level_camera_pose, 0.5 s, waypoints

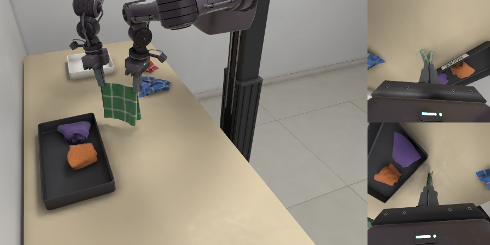R -317 606 1073, 9 99 -11, 30 8 95, 3. L -177 605 1029, -14 99 -4, -30 -8 -95, 3. Base. Camera 803, 0 60 80, 100 0 0
R421651518509599489530508595003 L456651507486599496470492405003 B500500500

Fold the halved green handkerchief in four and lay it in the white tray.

R413647527501598481554515583003 L444647506480598495446485417003
